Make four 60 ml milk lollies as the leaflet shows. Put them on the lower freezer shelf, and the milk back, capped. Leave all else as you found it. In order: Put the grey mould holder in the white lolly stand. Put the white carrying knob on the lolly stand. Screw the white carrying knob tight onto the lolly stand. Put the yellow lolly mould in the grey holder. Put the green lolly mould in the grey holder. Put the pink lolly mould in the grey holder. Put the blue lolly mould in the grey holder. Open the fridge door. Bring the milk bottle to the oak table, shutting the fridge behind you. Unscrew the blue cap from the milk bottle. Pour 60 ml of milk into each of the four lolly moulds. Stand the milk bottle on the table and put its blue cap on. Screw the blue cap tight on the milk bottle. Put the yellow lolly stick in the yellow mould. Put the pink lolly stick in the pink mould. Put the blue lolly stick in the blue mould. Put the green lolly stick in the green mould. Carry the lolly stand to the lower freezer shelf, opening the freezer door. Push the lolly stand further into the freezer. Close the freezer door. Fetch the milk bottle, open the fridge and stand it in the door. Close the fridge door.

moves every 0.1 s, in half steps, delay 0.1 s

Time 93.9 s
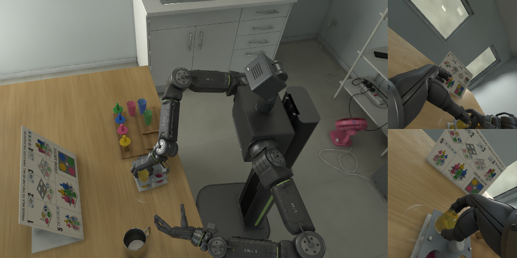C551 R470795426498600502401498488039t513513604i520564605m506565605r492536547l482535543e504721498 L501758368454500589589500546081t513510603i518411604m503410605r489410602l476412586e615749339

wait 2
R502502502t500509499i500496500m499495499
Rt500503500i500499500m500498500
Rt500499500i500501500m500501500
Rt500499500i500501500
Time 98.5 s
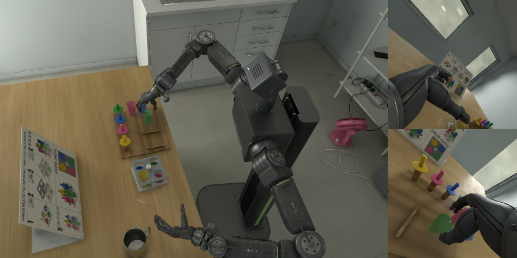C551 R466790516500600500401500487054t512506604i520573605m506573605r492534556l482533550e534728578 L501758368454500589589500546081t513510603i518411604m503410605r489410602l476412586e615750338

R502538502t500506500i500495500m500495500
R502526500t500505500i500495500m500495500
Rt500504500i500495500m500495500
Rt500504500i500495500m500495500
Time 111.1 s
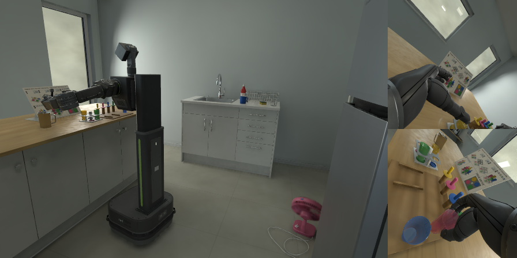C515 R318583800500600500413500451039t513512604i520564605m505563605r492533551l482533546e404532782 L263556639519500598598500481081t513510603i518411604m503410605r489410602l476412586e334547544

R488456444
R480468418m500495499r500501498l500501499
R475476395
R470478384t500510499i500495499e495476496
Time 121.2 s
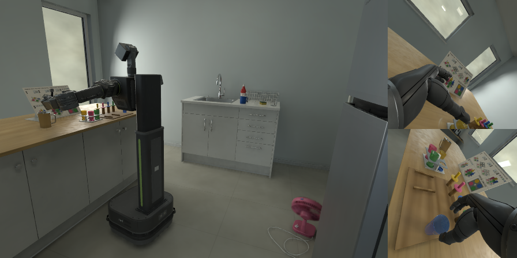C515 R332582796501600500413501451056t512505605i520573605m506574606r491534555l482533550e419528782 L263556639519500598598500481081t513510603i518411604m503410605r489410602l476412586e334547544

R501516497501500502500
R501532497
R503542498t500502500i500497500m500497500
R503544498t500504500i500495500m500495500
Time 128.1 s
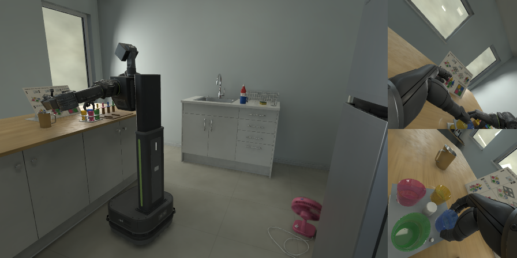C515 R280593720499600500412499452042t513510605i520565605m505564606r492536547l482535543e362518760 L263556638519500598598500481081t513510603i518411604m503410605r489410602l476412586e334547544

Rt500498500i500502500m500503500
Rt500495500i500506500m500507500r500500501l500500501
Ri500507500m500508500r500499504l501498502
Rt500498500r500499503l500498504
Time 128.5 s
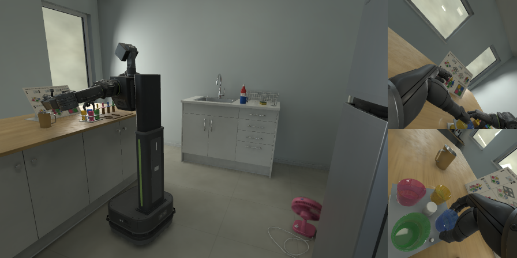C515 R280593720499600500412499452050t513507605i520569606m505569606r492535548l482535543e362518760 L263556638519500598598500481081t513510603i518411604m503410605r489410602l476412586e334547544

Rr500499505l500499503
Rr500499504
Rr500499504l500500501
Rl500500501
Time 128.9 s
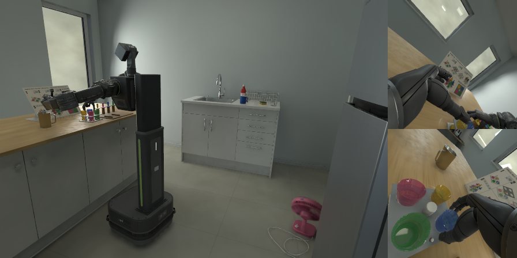C515 R280593720499600500412499452054t513506605i520572605m505573606r492534554l482533547e362518760 L263556638519500598598500481081t513510603i518411604m503410605r489410602l476412586e334547544

R503496501l500500501
R503488501l501500501
R503470501l501500502
R504450500
R504432500
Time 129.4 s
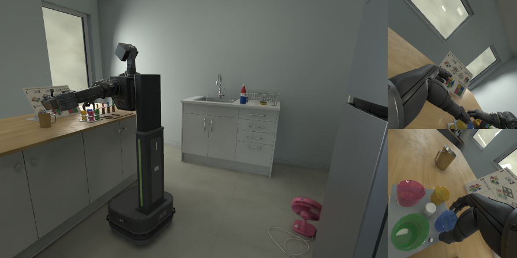C515 R280591720499600500412499452054t513506605i520573605m505573606r492533555l482533549e362517760 L263556638519500598598500481081t513510603i518411604m503410605r489410602l476412586e334547544

R505422497499500503500t499499500i500501500l500500501e518466503
R505420490497502509500e522458500
R505426482495506518500t500498500i500503500m500502500e524448496
R508434471491510527500i500502500e524438489
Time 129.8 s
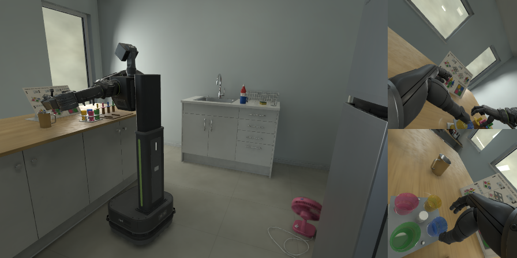C515 R280577719495600499412495453056t512505605i520573605m505573606r492533555l482533550e367508760 L263556638519500598598500481081t513510603i518411604m503410605r489410602l476412586e334547544

R509442463490514533500t500497500i500503500m500504500e524432482
R512450456488514534500e523458495
R514454455488512534500i500502500e523512525
R512454456487512535500t500498500i500502500m500502500
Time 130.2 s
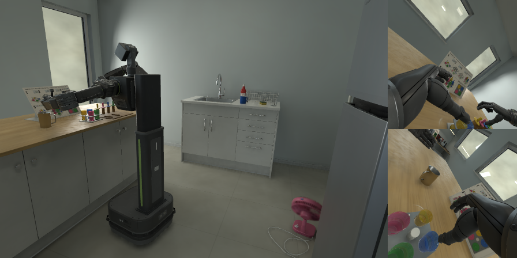C515 R280567712476597495411476461062t513502605i520577606m505577606r492533555l482533550e371501760 L263556638519499598598500481081t513510603i518411604m503410605r489410602l476412586e334547544

R509450459487514539500t500497500i500502500
R507446460487516542500t500497500i500503500m500503500
R508446457487516542500
R508446454487516542500t500497500i500503500m500503500
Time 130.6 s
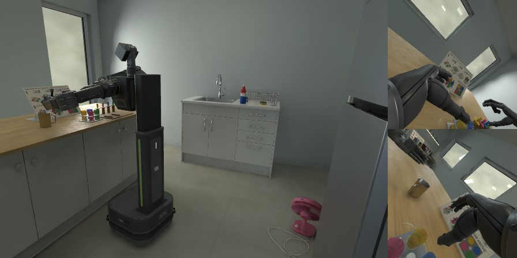C515 R281559705458590492415457469067t512499605i520579606m505579606r492533555l482533550e373512767 L263556639519500598598500481081t513510603i518411604m503410605r489410602l476412586e334547544

R508448454487516542500
R508448457487516542500t500497500i500503500m500503500
R508450457487516542500t500498500m500503499e466554484
R508452457486516540500t500498500i500502500e462546477
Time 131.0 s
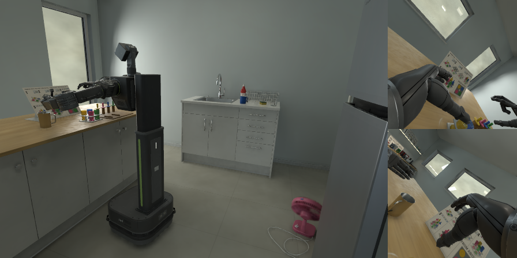C515 R281549697436576490426435481074t512496605i520583606m505582606r492533555l482533550e370524768 L263556638519500598598500481081t513510603i518411604m503410605r489410602l476412586e334547544

R508454457487516539500t500498500i500502500m500502500e458542472
R507460462490514533500m500502500e461532468
R506470472493510526500m500501500
R504484483495506515500
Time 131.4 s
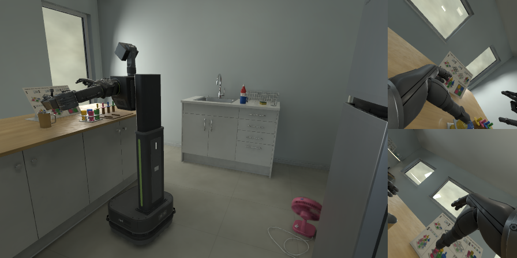C515 R282540689419559491442419492079t512494604i520586605m505585605r492533555l482533550e364531764 L263556638519500598598500481081t513510603i518411604m503410605r489410602l476412586e334547544

R503492493
R503498498499502503500
hold
hold
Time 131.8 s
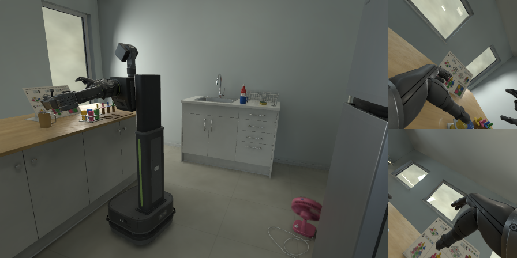C515 R282538687416553492447415495080t512493604i520586605m505585605r492533555l482533550e362533762 L263556638519500598598500481081t513510603i518411604m503410605r489410602l476412586e334547544

hold
hold
R504498502t500499500i499501500m500501500r500499505l500499501
Rt500497499i498502499m499502500r499502524l501497514
Ri498503499m498504500r497530545l498512535
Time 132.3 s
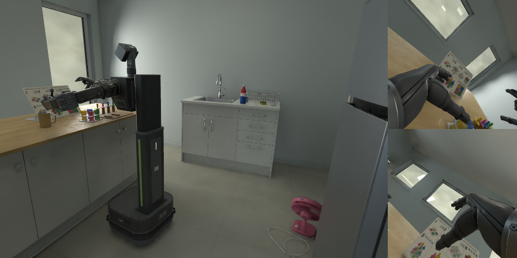C515 R282538687415553493447415496081t512492604i519586605m505586605r492531564l483531554e361533762 L263556638519500598598500481081t513510603i518411604m503410605r489410602l476412586e334547544

Rt500497499r496555539l494542537
Rr499552519l493553520
Rr501525502l496537502
Rr501510498l499519494
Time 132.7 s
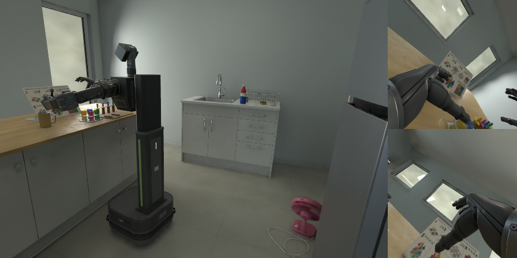C515 R282538687416553493447415496081t512489603i518589604m503589605r489586603l476580590e361533762 L263556638519500598598500481081t513510603i518411604m503410605r489410602l476412586e334547544

Rl500508496
B499500503
B496501511
B492501521
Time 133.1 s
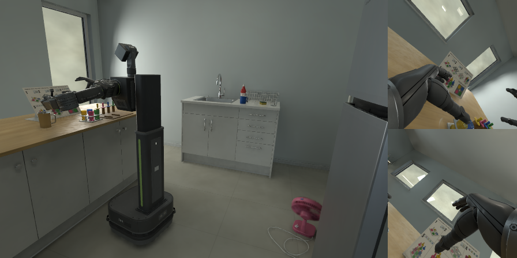C515 R282538686416553492447415495081t512489603i518589604m503589605r490590602l476587586e361533762 L263556637518500598598500482081t513510603i518411604m503410605r489410602l476412586e335547544

B488501531
B484502540
B481502549
B478502556
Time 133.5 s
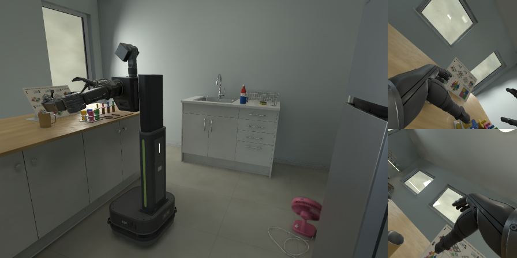C515 R284538670417553483448415490081t512489603i518589604m503589605r490590602l476587586e355533754 L270556619508500600600500492081t513510603i518411604m503410605r489410602l476412586e349547535

B476502563
B474502569
B472502573
B470502576
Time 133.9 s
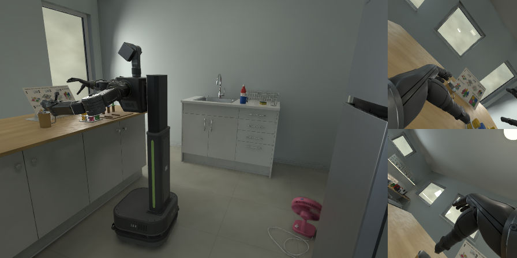C515 R292538640422553467451415479081t512489603i518589604m503589605r490590602l476587586e346533738 L288556587488500599599500512081t513510603i518411604m503410605r489410602l476412586e381547521

B469502578
B469502579
B470502579
B471502577
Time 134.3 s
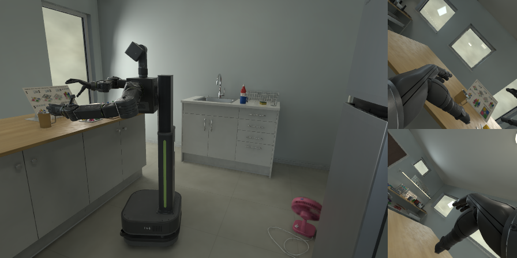C515 R310538606432553449458415468081t512489603i518589604m503589605r490590602l476587586e338533715 L319556555464500593593500536081t513510603i518411604m503410605r489410602l476412586e424547513

B472502573
B473502568
B476502563
B479502556
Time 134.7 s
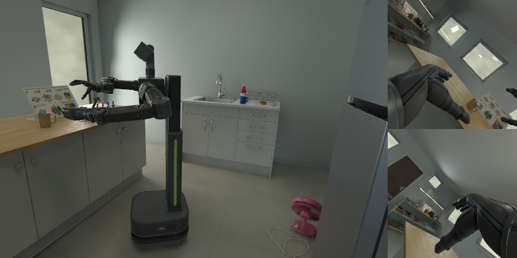C515 R332538581445553436465415460081t512489603i518589604m503589605r490590602l476587586e336533692 L352556532445500583583500555081t513510603i518411604m503410605r489410602l476412586e465547514

B481502548
B484502540
B488502531
B492501521
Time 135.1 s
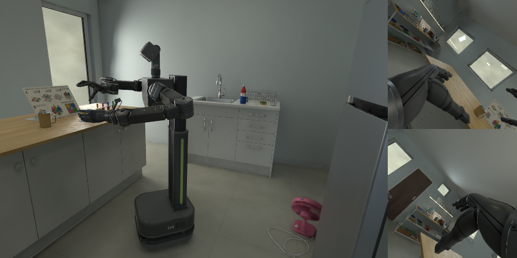C515 R350538566455553428472415455081t512489603i518589604m503589605r490590602l476587586e338533675 L378555521433500574574500567081t513510603i518411604m503410605r489410602l476412586e496547522

B496500511
B499501506
B499503509
B497506518
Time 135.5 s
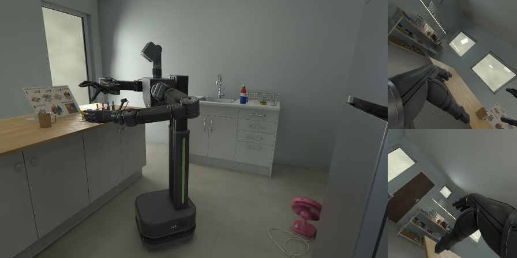C515 R353538564457553427473415454081t512489603i518589604m503589605r490590602l476587586e339533672 L382556520431500572572500569081t513510603i518411604m503410605r489410602l476412586e499547523

B494510529
B492514538
B491516547
B490518555
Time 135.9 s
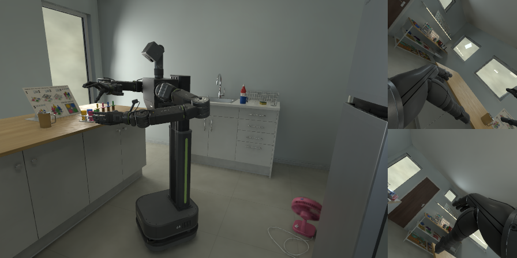C515 R369538549466553422479415452081t512489603i518589604m503589605r490590602l476587586e341533654 L402556508423500563563500577081t513510603i518411604m503410605r489410602l476412586e519547526

B488521562
B486523567
B485524572
B485525576
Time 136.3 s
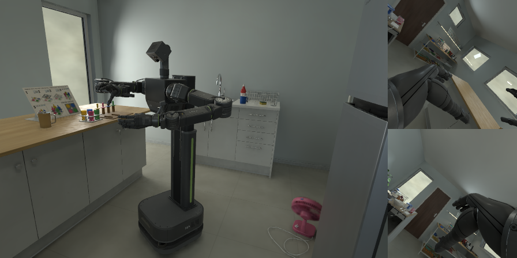C515 R399538527482553417489415448081t512489603i518589604m503589605r490590602l476587586e350533625 L440556494411500546546500589081t513510603i518411604m503410605r489410602l476412586e551547536

R500498504 B484526578
B484526579
B484526579
B484525577
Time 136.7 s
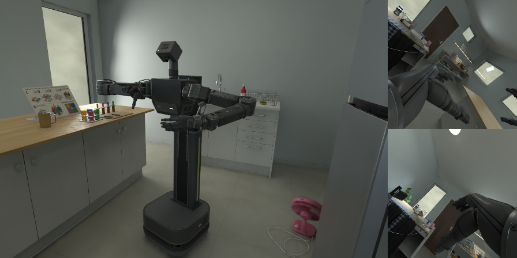C515 R434538512500553415500415447081t512489603i518589604m503589605r490590602l476587586e363533601 L481556489404500527527500596081t513510603i518411604m503410605r489410602l476412586e576547550

B485524573
B486523569
B487521564
B489519558
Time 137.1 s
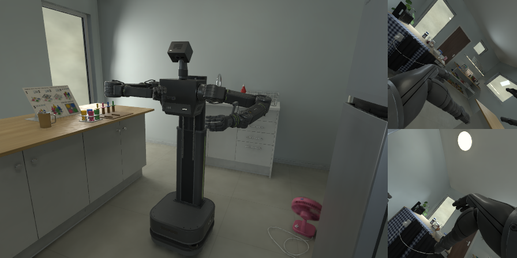C515 R473538505519553417512415448081t512489603i518589604m503589605r490590602l476587586e385533576 L524556492400500505505500600081t513510603i518411604m503410605r489410602l476412586e605547573

B491517550
B492514542
B494511533
B496508523
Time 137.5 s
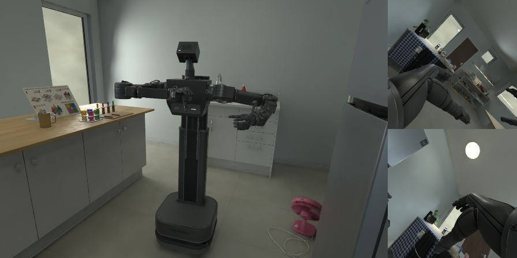C515 R499538504531553421519415451081t512489603i518589604m503589605r490590602l476587586e403533561 L552556500400500490490500600081t513510603i518411604m503410605r489410602l476412586e620547593

B497505513
B499502506
B501502507
B503505516
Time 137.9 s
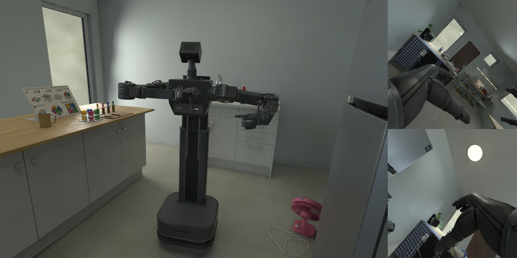C515 R506538505534553422521415451081t512489603i518589604m503589605r490590602l476587586e409533557 L558556502401500486486500599081t513510603i518411604m503410605r489410602l476412586e625547600

B505509527
B507513537
B508517545
B508519553
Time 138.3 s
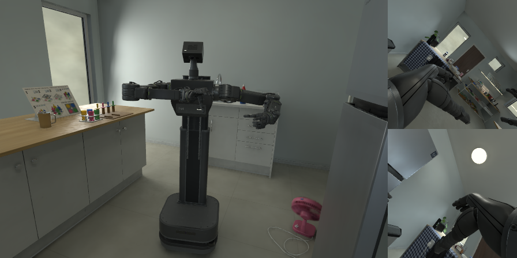C515 R521538503541553426525415454081t512489603i518589604m503589605r490590602l476587586e419533547 L574556505403500477477500597081t513510603i518411604m503410605r489410602l476412586e630547607

B509521560
B510523566
B511525571
B512527576
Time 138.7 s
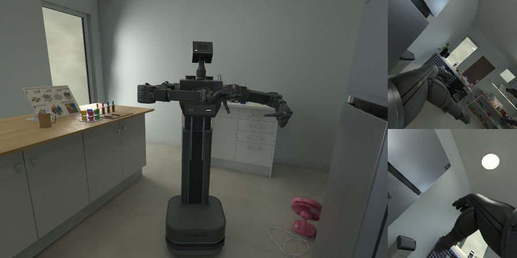C515 R554538503554553435534415459081t512489603i518589604m503589605r490590602l476587586e444533528 L605556515409500459459500591081t513510603i518411604m503410605r489410602l476412586e640547625

B512528578
B512528579
B512528579
B512528578
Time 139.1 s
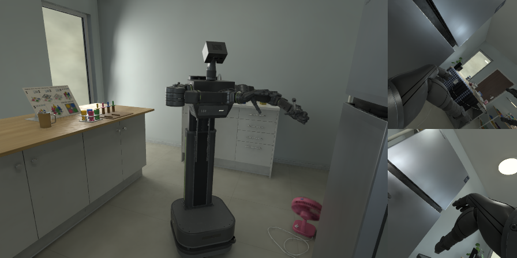C515 R595538512568553450543415469081t512489603i518589604m503589605r490590602l476587586e480533510 L641556536421500438438500579081t513510603i518411604m503410605r489410602l476412586e649547651

B511527575
B511525571
B510523566
B509521560
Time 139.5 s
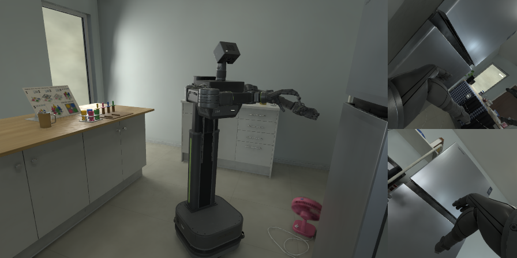C515 R629538529578553466549415479081t512489603i518589604m503589605r490590602l476587586e519533501 L669556563437500422422500563081t513510603i518411604m503410605r489410602l476412586e651547677

B508518552
B507515544
B506512535
B505509526
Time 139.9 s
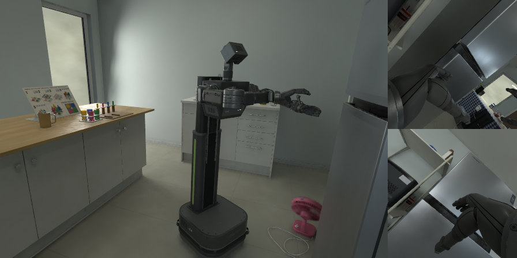C515 R650538545582553479551415487081t512489603i518589604m503589605r490590602l476587586e547533501 L684556585450500414414500550081t513510603i518411604m503410605r489410602l476412586e648547696

B503506516
B501502507
hold
hold
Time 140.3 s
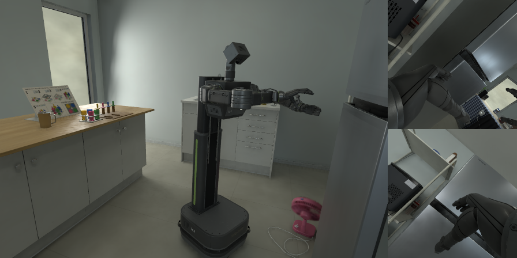C515 R655538550583553482552415489081t512489603i518589604m503589605r490590602l476587586e557533502 L688556591453500412412500547081t513510603i518411604m503410605r489410602l476412586e647547702

hold
hold
hold
hold
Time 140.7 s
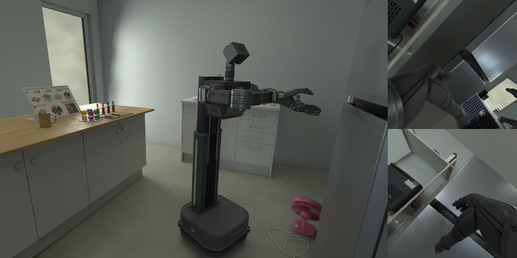C515 R655538550583553482552415489081t512489603i518589604m503589605r490590602l476587586e557533502 L688556591453500412412500547081t513510603i518411604m503410605r489410602l476412586e647547702

hold
R508500495t501501500 L491510501
R526504488t501502501i500499500m500499500r500499500 L486526504e493522500
R554510477500498500500 L476550511e482536505
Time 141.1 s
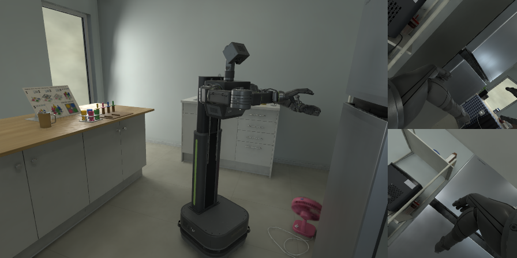C515 R657539549583553482552415489081t513490603i518588605m503589605r490589602l476587586e558533502 L687558591453500412412500547081t513510603i518411604m503410605r489410602l476412586e646549702

R574514467t500502501i500499501m500498500r500498500l500499501 L468572513500502500500t500499500i500501500r500501500e475544506
R590518459500496500500 L460590516m500501500
R597518454i500498501m500498500r500498500e542516525 L456600517t500499500i500501500l500501500e481532503
R599518455t500503501i500498501m500499500e548516531 L454604518502504499500e468552502
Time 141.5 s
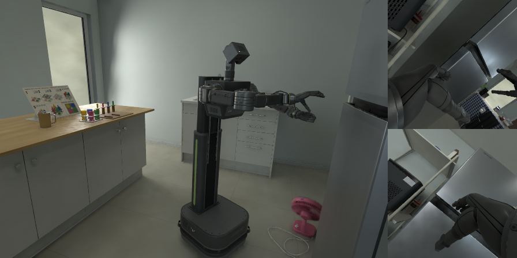C515 R670541543583553483552415490081t513492604i518586605m503588605r490587602l476586587e561535504 L682570593453499412412500547081t513509603i518412604m503411605r490411602l476412586e643555703

R596516457499498498500t500508502i500496501m500498500l500499500e551516534 L454604518e466558498
R583512463t500502501i500501500m500499500e546516535 L454602518e474542500
R569508467t500498500e542512532 L453604519502504499500m500501500r500501500e466552496
R555502474i500502499l501499501 L453604519e464554492
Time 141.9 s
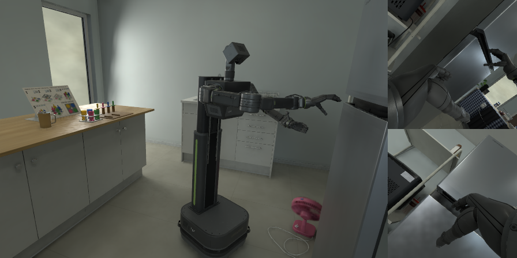C515 R687544536583553484552415490077t513496605i518585606m503586605r490586602l476585587e570537510 L674589596451499413413500549081t513509603i518412604m503411605r490411602l476413586e637564703

R546500480 L454602518e462558489
R541498483 L456598517e470548486
R540498484502500499500l500501500 L458592515502502499500e473544484
R536498486 L467574512e480534487
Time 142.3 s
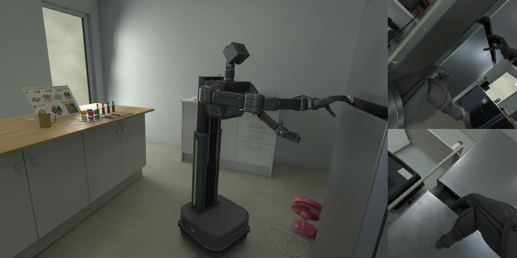C515 R697545532583553484552415490080t513493604i518585605m503586605r490586602l477584588e577538516 L666609599450500413413501550081t513509603i518412604m503412605r490412602l476413586e629575701

R532498487500500500500t500501500i500499500m500498500r500498500l499500500 L475552509503502501500e488524489
R522498490499500503500 L486528504
R513498494500500504500t499503500i500497500m500498500r500498500l500499501 L492510503500502500500
R503502498501500509500t499505501i500497501r500498500
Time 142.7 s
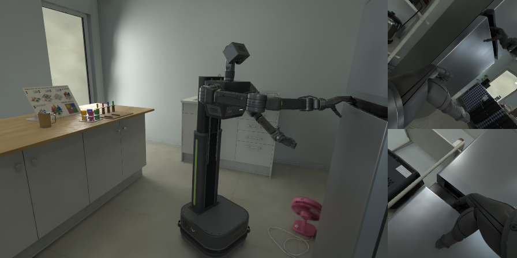C515 R702545530583554485553416490078t513494604i518584605m503584605r490585602l477583589e580538519 L663616600450500414414500550081t513509603i518412604m503412605r490412602l476413586e627578700

R499504498503500512500t500511502i500494501m500497500r500496500l500498501
R497504499503500515500t500503500i500497500m500496500r500496500
R497504502504500517500t500508500i500496500m500498500r500495500l500497501
R497504502504500517500t500496499i500501499m500498500r500499500l500499500e507478507
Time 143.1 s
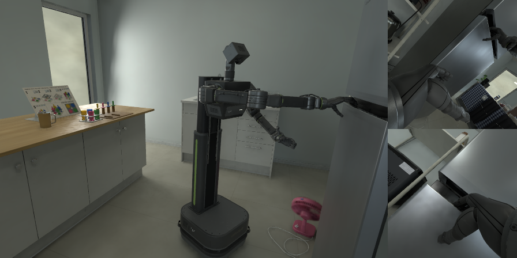C515 R702546530578560485559420489066t513502605i518579606m503581605r490580602l477581589e581535520 L663616601449500414414500551081t513509603i518412604m503412605r490412602l476413586e627579700

R497504502503500515500t500499500i500500499r500497500l500498501
R497502499502500511500t500507500i500495500m500496500r500498500
R497502499501500509500t500500499i500498500m500498500e503496505
Rt500504500i500496501m500498500
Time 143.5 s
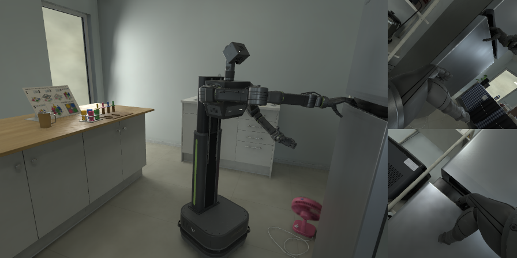C515 R702547530573567487566426488059t513506605i518576605m503578605r490577602l477578590e581531521 L663616601449500414414500551081t513509603i518412604m503412605r490412602l476413586e627578700

Rt500496499i500501500m500499500
Rt500498500
hold
hold
R494500502
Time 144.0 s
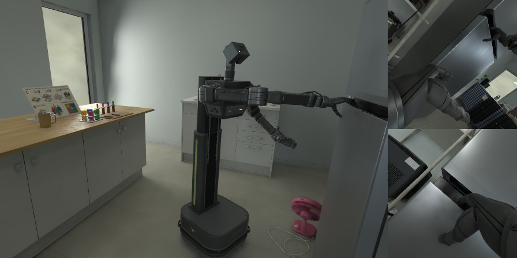C515 R702548530572568487567427488062t512502605i518577605m503577605r490577602l477578591e581531521 L663616601449500414414500551081t513509603i518412604m503412605r490412602l476413586e627578699

R489500502
R486500504i500499500e496512493
R482500505e493518490
R477500508e489514486
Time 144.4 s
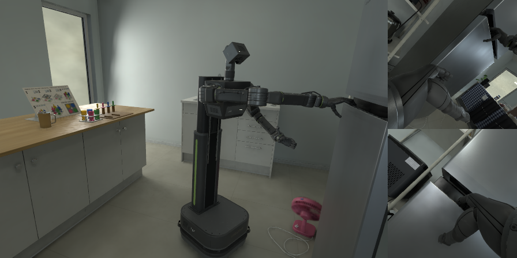C515 R701548531572568487567427488064t512502605i518580605m503577605r490577602l477579590e580532520 L663616601449500414414500551081t513509603i518412604m503412605r490412602l476413586e627579700

R473500510i500495501
R467498512501498497500i500492502
R460498512501494497500i500489502
R440494515501490497500i500485502l501496502
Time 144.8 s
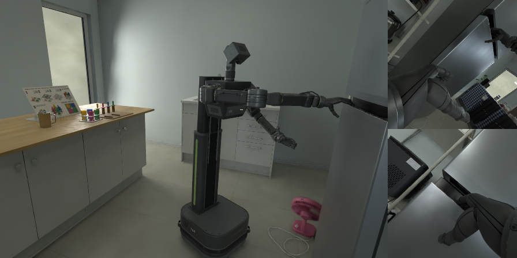C515 R699548531572569487568427488068t512502605i517587604m503578605r489579602l476582589e578533518 L663616601449500414414500551081t513509603i518412604m503412605r490412602l476413586e627578700

R419492519501486497500i500482502m500497500l501494502
R395492522501482497500i500479502r500495500l501493503
R383494518501480497500i500481502e416502440
R383502511499480498500i500487501r500499500l500498501e408500443
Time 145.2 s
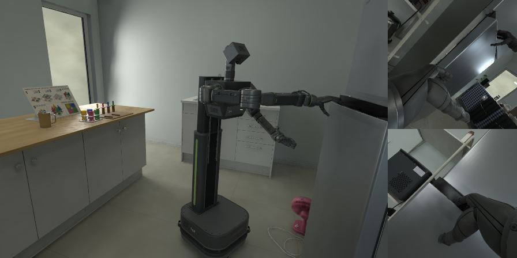C515 R682546535573568494568427495059t512502605i517571605m503576605r489576602l477576591e565533507 L662615601449500414414501551081t513509603i518412604m503412605r490412602l476413586e626579700

R381504508500478500500i500494500r500501500l500501500
R373502503500478500500i500504500l499502499
R366500498501476502500i500510500m500503501
R363500491501476502500i500510500m500502500
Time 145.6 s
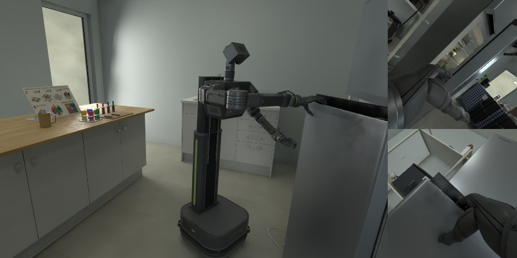C515 R661547536574568503568426503059t513502605i517571606m503576605r489577602l477576591e546533497 L663616601449500414414500551081t513509603i518412604m503412605r490412602l476413586e627579700

R362500485501476502500m500501500l500502499
R363500476501476502500l500503499
R366502470501476502500
R366500462503476501500
